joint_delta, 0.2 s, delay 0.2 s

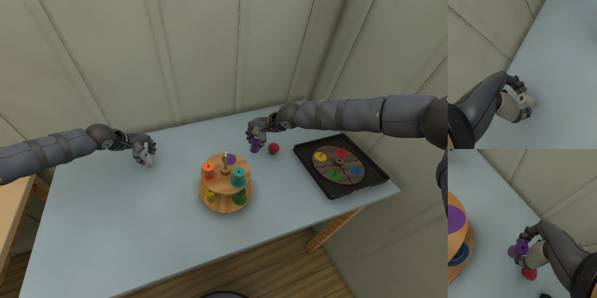R joints 94 29 -122 79 78 -27 33, 651 -119 87, 0 0 -100, 86 51 0, 26, tips 15 24 124, 24 65 126, 6 66 125, -10 40 61, -21 39 55. L joints 73 55 -96 87 65 -35 25, 611 290 54, 0 0 -100, -95 32 0, 38, tips 15 -20 124, 24 -73 125, 6 -74 126, -9 -40 66, -21 -39 59. Torso joints 720. Base. Head 0 48. Camera 129 0 630, 67 0 -74, 0 -100 0

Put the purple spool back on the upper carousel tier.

R600514509622482422594485t502519495i499490497m500492497r500501496l500501497 L500500500500500500500501t500500500i500500500m500500500r500500500l500500500 B500500500
